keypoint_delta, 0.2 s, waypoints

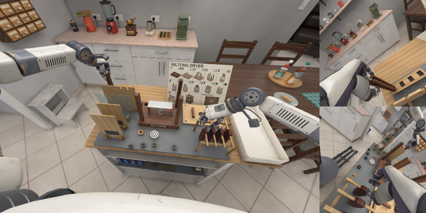R 237 507 308, 0 100 0, -99 0 11, 22, tips 15 28 124, 24 65 125, 6 65 125, -10 40 66, -22 39 60. L -320 433 613, 0 100 0, -11 0 -99, 21, tips 15 -21 124, 15 -72 125, 7 -43 74, -10 -40 66, -21 -39 60. Base. Head 6 50. Camera 691, 0 76 65, 100 0 0

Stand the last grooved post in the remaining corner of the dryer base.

R500500500504500500495500501t500501499i500499500m500501500r500500499l500500499 L500502501498499495499500504t500501500i500500500m500500500r500499499l500500500 B500500500
